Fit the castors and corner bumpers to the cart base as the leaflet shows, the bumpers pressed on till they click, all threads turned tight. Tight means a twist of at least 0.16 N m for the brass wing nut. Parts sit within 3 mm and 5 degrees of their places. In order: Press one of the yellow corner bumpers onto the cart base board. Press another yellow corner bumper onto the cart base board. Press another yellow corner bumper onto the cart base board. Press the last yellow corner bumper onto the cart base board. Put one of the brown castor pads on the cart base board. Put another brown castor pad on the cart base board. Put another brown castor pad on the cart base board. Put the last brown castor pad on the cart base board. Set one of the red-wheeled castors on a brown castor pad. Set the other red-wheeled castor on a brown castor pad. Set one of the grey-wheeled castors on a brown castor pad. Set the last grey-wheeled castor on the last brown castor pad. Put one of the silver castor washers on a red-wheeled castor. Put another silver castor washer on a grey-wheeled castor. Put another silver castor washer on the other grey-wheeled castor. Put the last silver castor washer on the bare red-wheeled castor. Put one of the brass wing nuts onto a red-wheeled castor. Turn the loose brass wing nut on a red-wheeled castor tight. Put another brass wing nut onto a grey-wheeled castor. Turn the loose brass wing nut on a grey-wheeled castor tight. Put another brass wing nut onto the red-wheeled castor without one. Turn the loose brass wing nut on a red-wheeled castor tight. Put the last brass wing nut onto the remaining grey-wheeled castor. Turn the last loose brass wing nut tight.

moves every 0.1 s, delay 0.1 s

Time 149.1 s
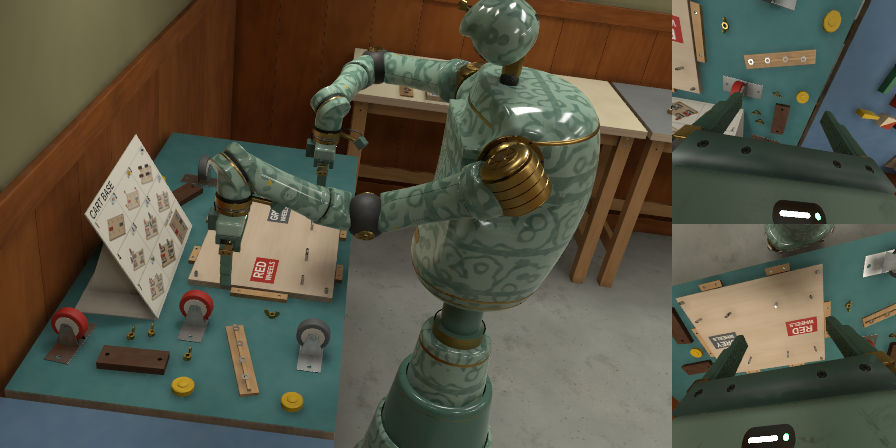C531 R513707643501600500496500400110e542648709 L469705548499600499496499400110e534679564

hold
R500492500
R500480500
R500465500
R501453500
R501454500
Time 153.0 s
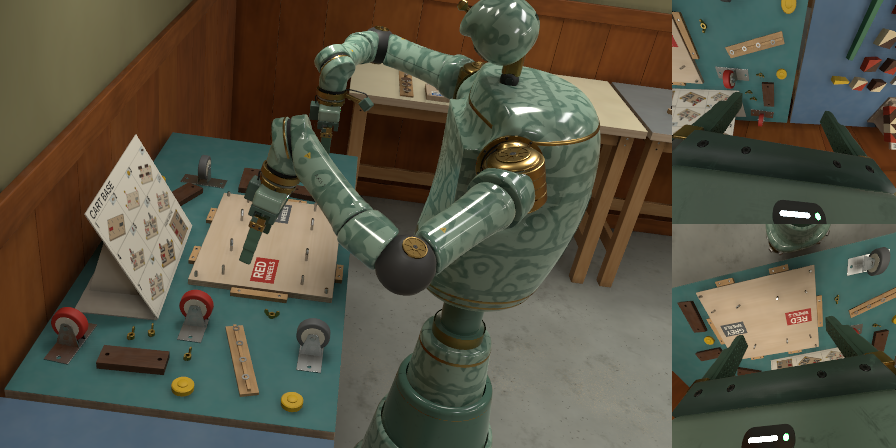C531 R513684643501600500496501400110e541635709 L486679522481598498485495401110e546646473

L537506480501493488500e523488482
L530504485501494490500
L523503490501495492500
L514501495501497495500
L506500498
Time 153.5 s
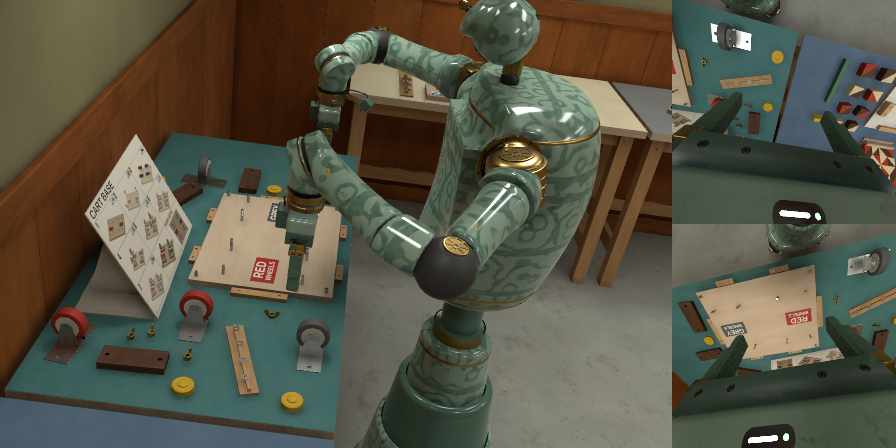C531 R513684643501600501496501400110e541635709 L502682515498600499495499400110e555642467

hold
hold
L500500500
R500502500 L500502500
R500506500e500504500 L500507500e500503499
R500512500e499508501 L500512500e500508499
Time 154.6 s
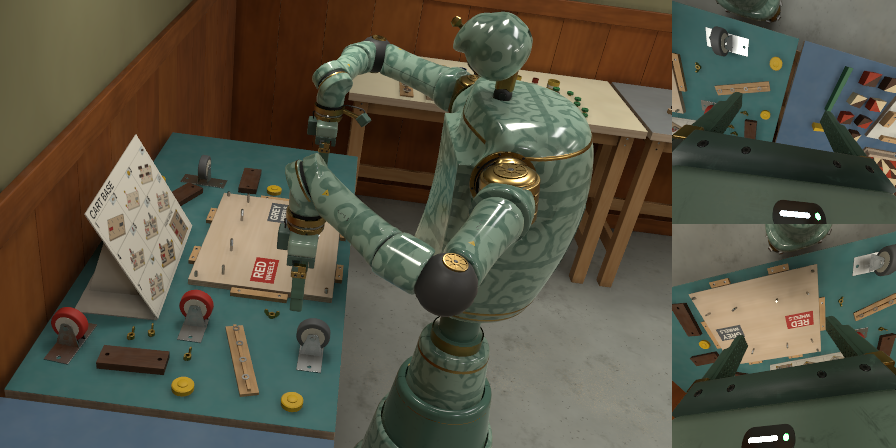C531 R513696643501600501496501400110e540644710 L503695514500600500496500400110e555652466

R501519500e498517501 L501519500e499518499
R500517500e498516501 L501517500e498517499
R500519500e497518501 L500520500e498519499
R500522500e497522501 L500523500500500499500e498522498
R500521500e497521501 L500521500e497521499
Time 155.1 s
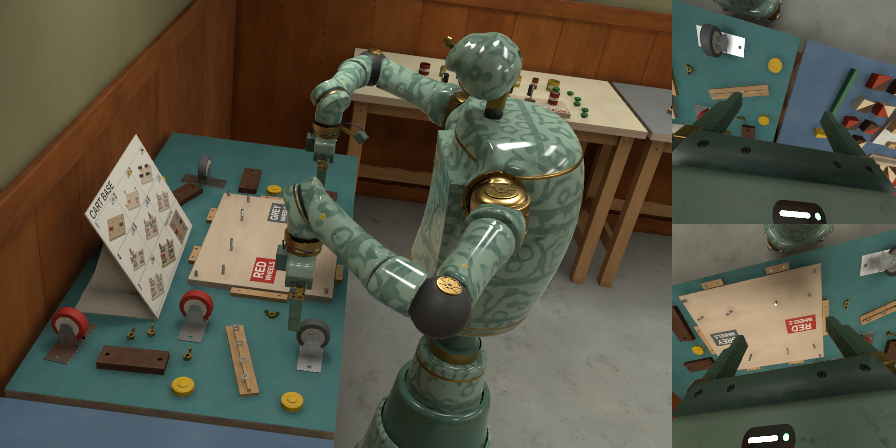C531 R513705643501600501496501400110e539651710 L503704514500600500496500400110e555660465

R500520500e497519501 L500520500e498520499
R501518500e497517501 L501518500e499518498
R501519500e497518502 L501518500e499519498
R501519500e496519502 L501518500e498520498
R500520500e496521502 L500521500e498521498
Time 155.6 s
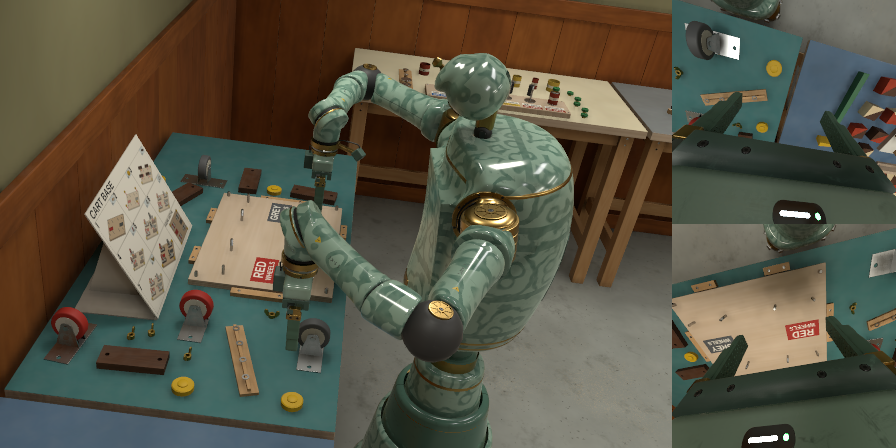C531 R513716643501600501496501400110e537662711 L503715514501600500496500400110e554671465

R500521500e495522502 L500522500e498522498
R500522500e495522502 L500522500e498523498
R501523500e495523502 L501522500e498524498
R501522500e495522502 L501522500e499523498
R501519500e495519502 L501519500e499520498
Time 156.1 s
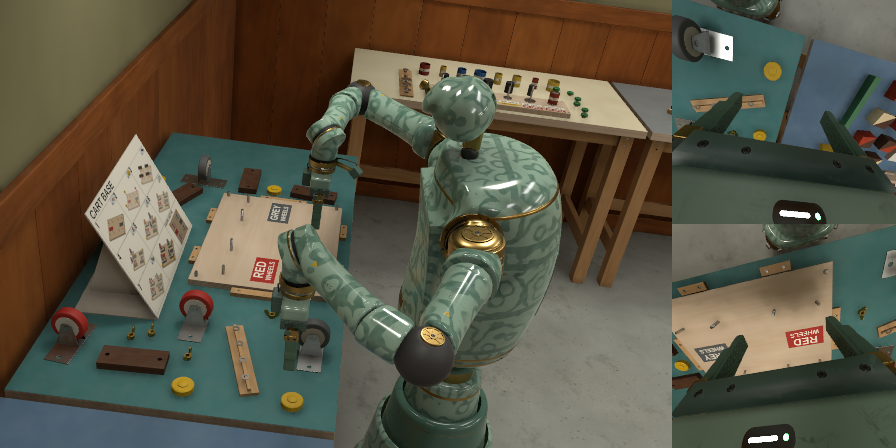C531 R513728643501600501496501400110e534673712 L503727514501600500496500400110e553683464

R501514500e495517502 L501514500e498519498
R501508500e496512501 L501508500500500501500e499514499
Re499505502
hold
hold
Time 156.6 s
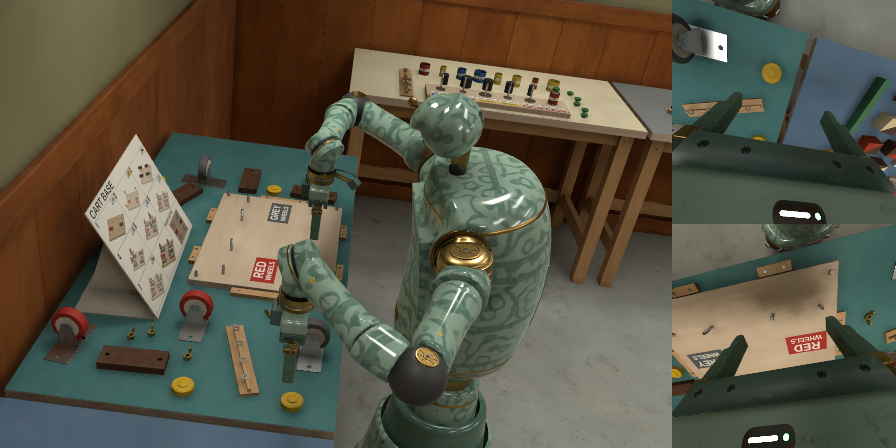C531 R513734643500600501496501400110e532680712 L503733514500600500496500400110e553691463

hold
hold
R500501511500509500500 L502512504500500500476
R499500523500519500500 L505525509500500500460
R499500536500529500500 L507537514500500500460
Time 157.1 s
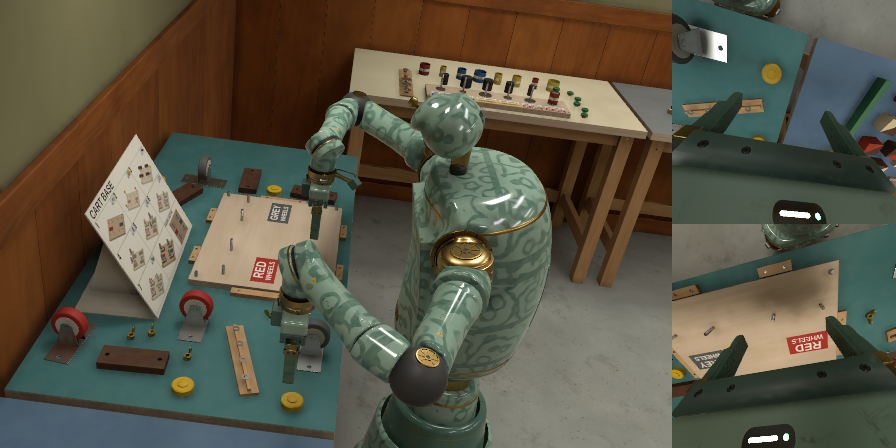C531 R513734644501600501491501400110e534681714 L504735515500600500496500400105e552691463

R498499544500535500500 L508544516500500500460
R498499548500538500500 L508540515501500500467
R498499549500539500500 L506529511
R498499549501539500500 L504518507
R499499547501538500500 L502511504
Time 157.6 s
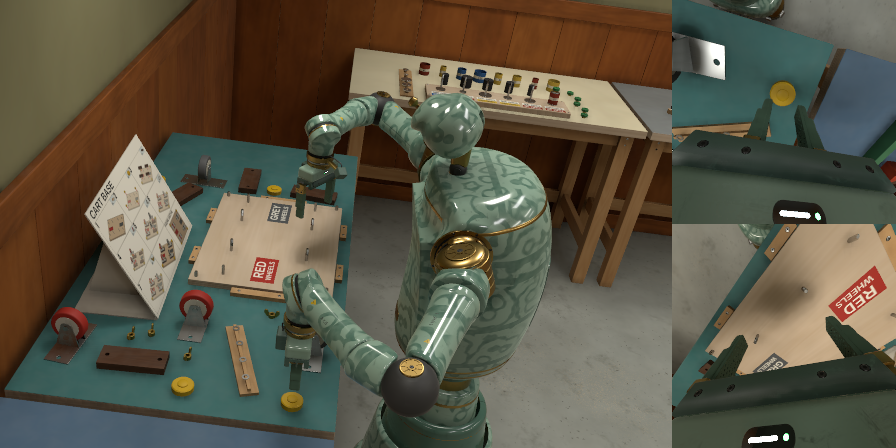C531 R511734667501600499434500425110e552684727 L507754522500600500496500400032e550698464

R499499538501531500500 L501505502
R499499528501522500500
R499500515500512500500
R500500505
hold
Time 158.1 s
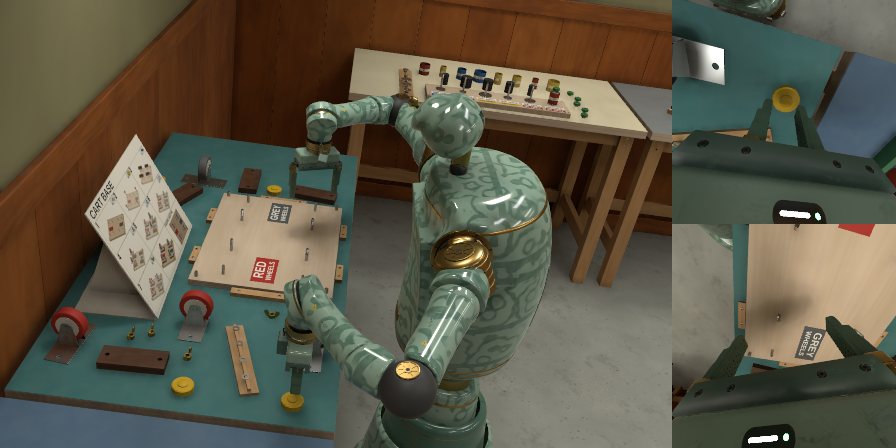C531 R510734684501600499406500465110e565686731 L507758523500600500496500400032e550700465

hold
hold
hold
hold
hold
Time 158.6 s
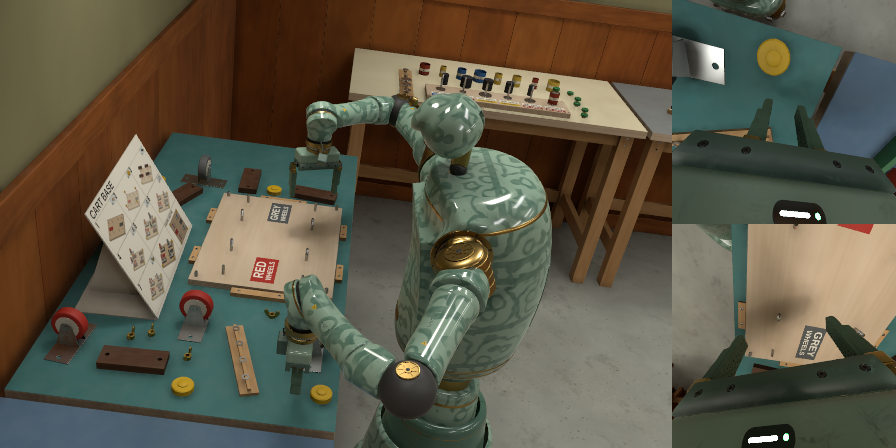C531 R510734684500600499406500465110e565686731 L507758523500600500496500400032e550700465

L513497505
L525496510
L529500511
L525507510
L516516506
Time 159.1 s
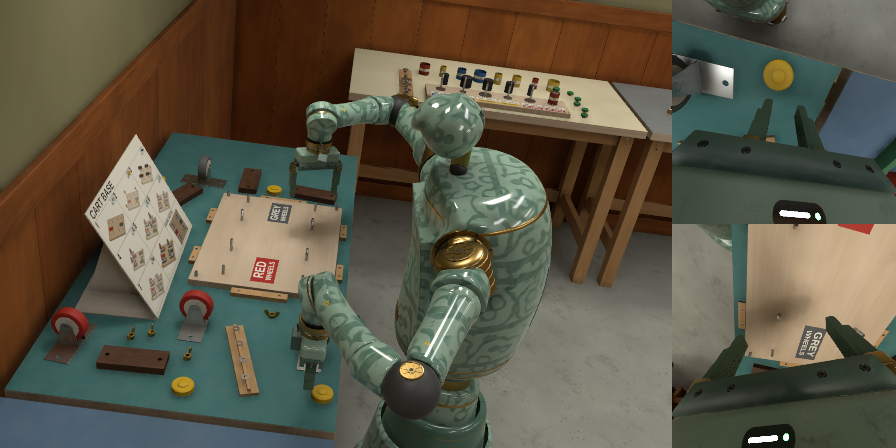C531 R510734684500600499406500465110e565686731 L515757526500600500496500400032e552699464

L508522503
L503520501
L501514500
L500506500
hold
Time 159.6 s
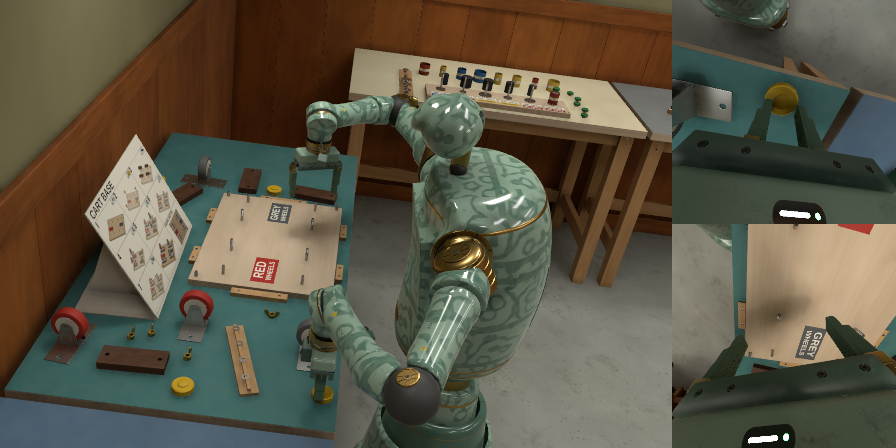C531 R510734684500600499406500465110e565686731 L519766528500600500496500400032e552703464

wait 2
L501498500
L501488500
L500478500
L500478500
L500485500
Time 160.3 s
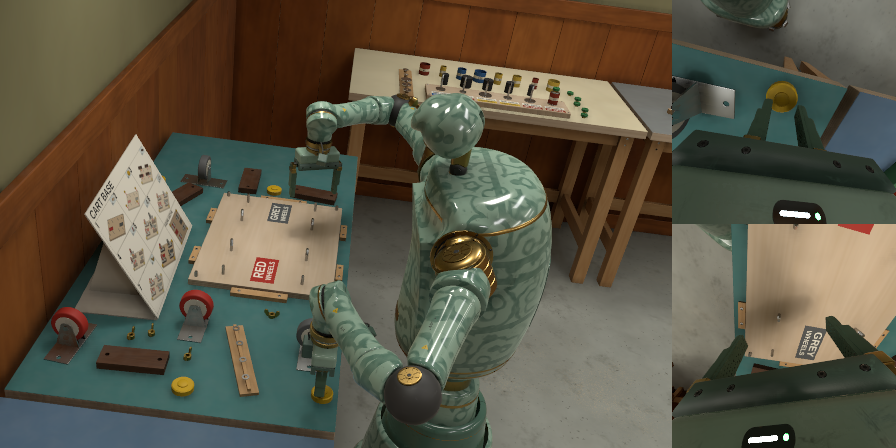C531 R510734684500600499406500465110e565686731 L519762528500600500496500400032e552701464

L500493500
hold
hold
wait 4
B500496503
B499486512
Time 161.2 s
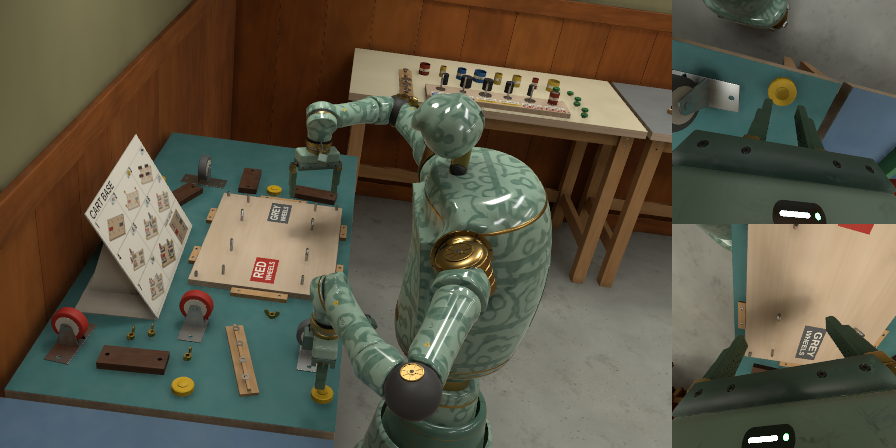C531 R510734684500600499406500465110e565686731 L519758528500600500496500400032e552700464

B498474523
B498464531
B498463532
B498469527
B499481516
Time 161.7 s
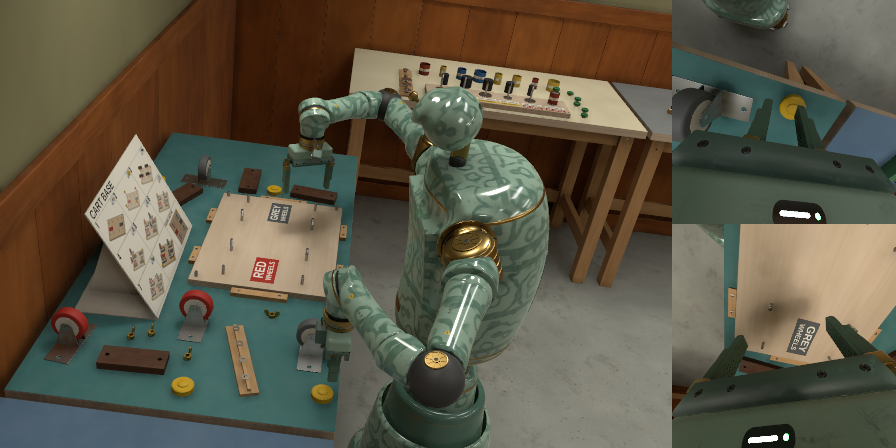C531 R504734690500600499410500457110e555686741 L526758536500600500504500400032e564700474

hold
hold
hold
hold
hold
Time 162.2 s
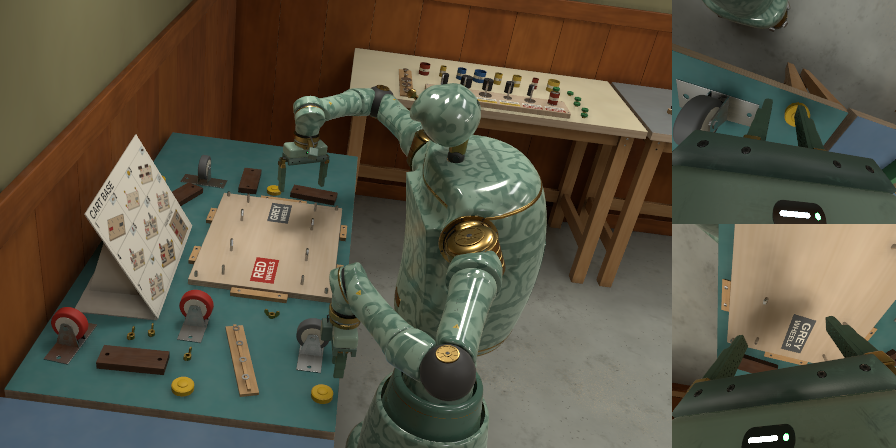C531 R502734691501600499411500455110e551686745 L528758538500600500507500400032e568700477

hold
hold
L492499492
L484499484
L481499480
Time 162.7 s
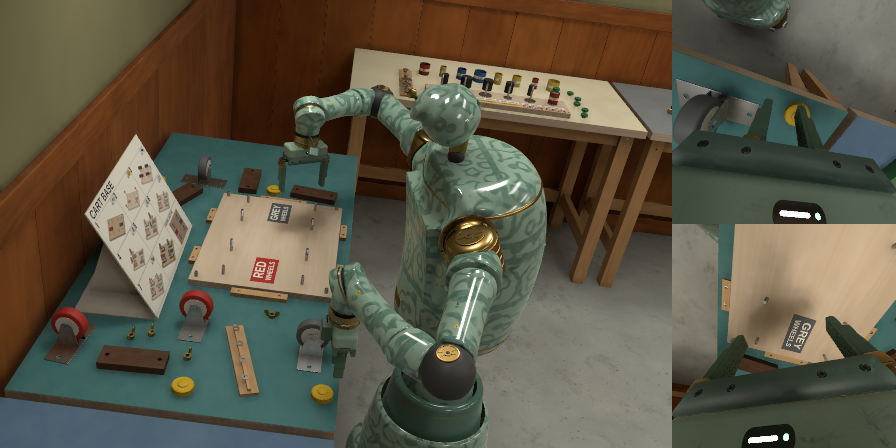C531 R502734692501600499411500455110e551686745 L527758537500600500507500400032e568700477

L483499482
L488499487
L493499493
L497500497
L499500499
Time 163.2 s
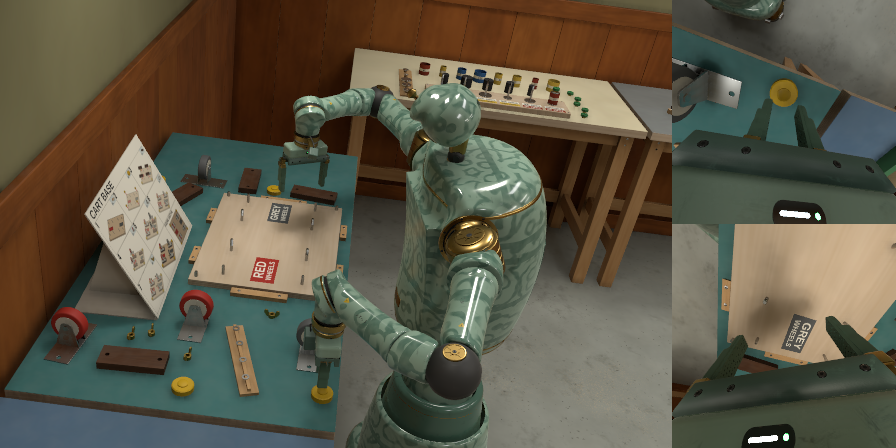C531 R502734692501600499411500455110e551686745 L520757528500600501507501400032e570699477

hold
hold
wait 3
L505507502
L508515504
L506518503
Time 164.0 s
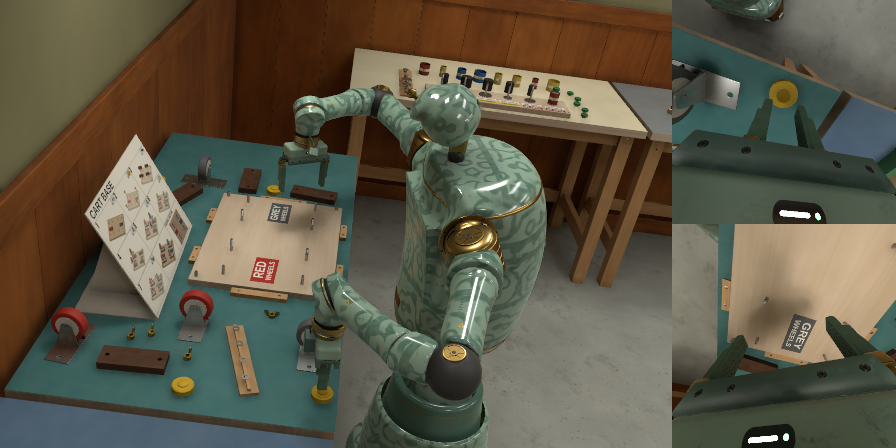C531 R502734692501600499411500455110e551686745 L520760529500600500507500400032e570699477

L503516501
L501513500
L501509500
hold
L500502500
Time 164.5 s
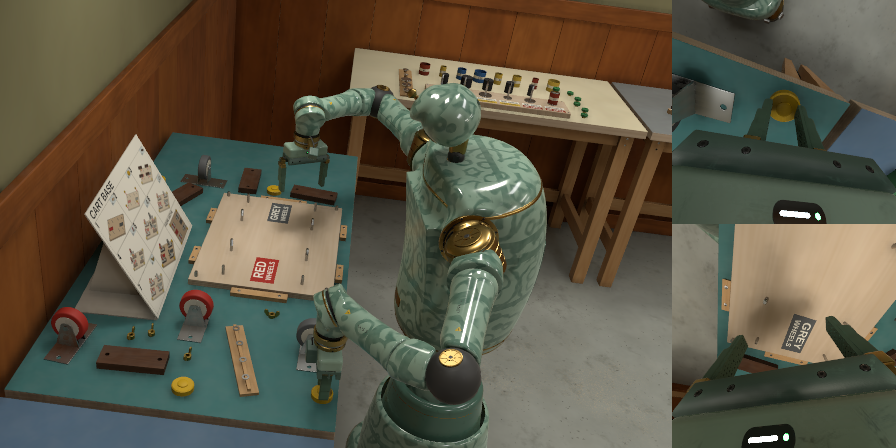C531 R502734692500600499411500455110e551686745 L521766529500600500507500400032e570702477

hold
hold
L500502500500500500468
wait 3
L501495501
L501481501
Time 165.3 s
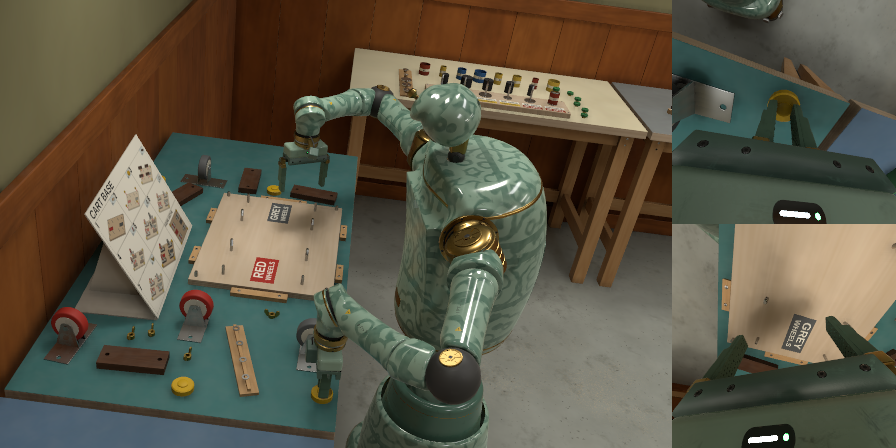C531 R502734692501600499411500455110e551686745 L521766529500600500507500400020e570702477

L500465506500502500500
L501454515500505500500
L501454528500510500500
L501460541500515499500
L502471552500518499500
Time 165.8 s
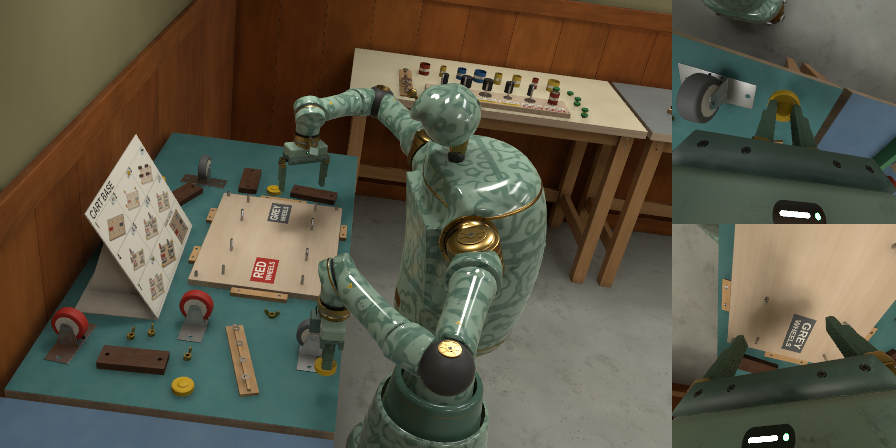C531 R502734692500600499411500455110e551686745 L522749536499600500499500400020e565697478

L503481560500521500500
L503491562500522500500
L503497563501522500500
L503501565501522500500
L504504565501522500500e456509561
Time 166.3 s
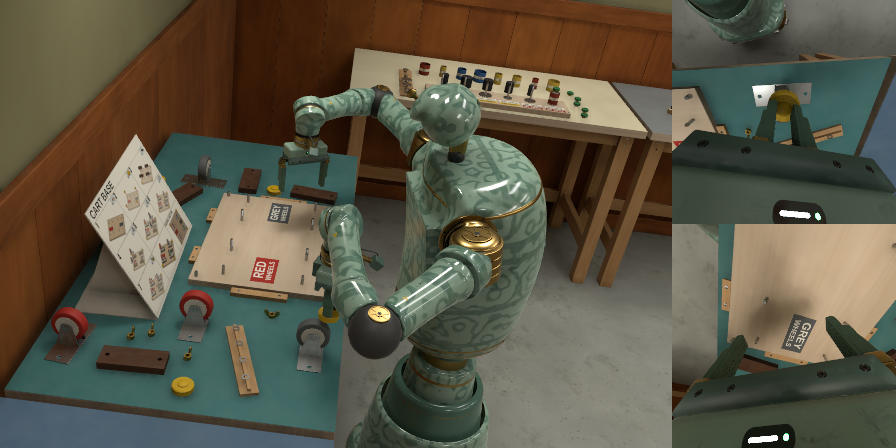C531 R502734692501600499411500455110e551686745 L522740566500600499463499407020e535696496

L504505565502523500500e464513564
L503506566502523500500e471514565
L503508563501522500500e479514564
L503512559501520500500e488518560
L503517549502516501500e496524548
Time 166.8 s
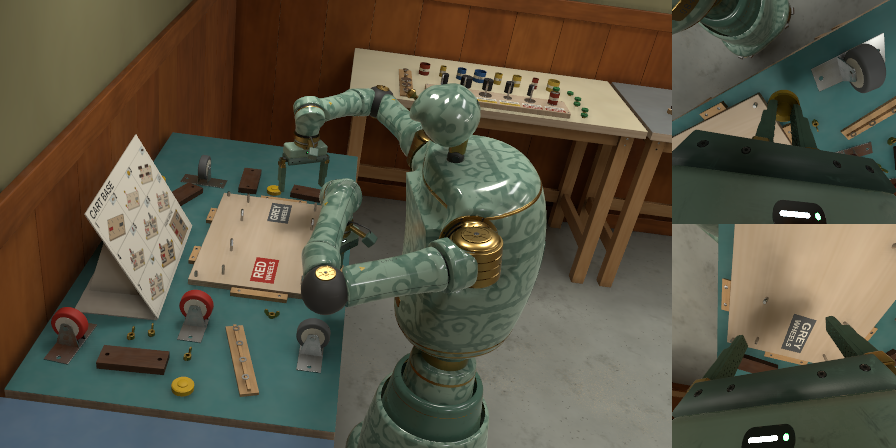C531 R502734692501600499411500455110e551686745 L522743600501600499429500430020e515700530

L502523534502511501500
L501522518501506500500
L500517507501503500500
L500510502
hold
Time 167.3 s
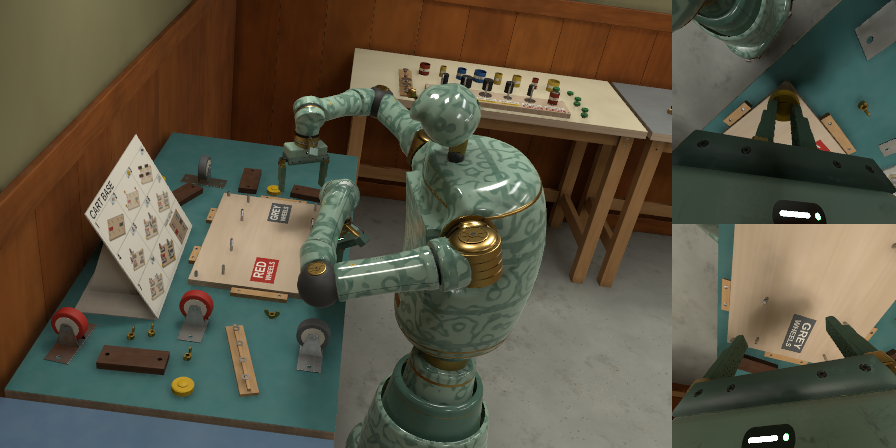C531 R502734692501600499411500455110e551686745 L523753616500600500417500444020e515711545

hold
hold
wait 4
L499502498
L497504497
L498507497
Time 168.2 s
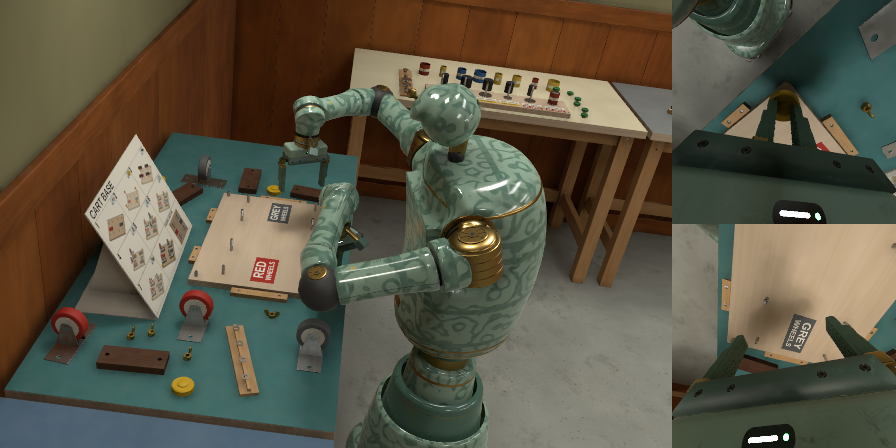C531 R502734692501600499411500455110e551686745 L522755615500600500417500444020e516713545

L499509499
L500511500
L501511500e505513500
L501510500
L500508500
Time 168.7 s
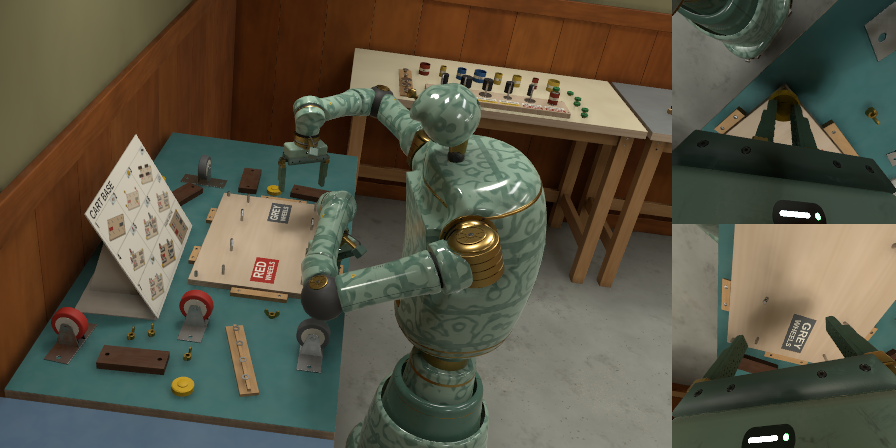C531 R502734692501600499411500455110e551686745 L522760615500600500417500444020e517717544

L500504500
hold
hold
L500504500
L500507500
L500510500
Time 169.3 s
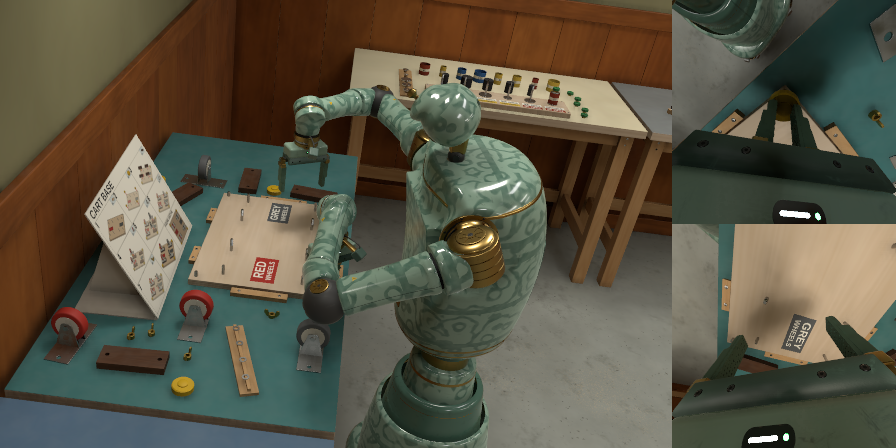C531 R502734692500600499411500455110e551686745 L522762615500600500417500444020e518719544

L500513499
L500513499
hold
L500509499
L500504499
L500501499
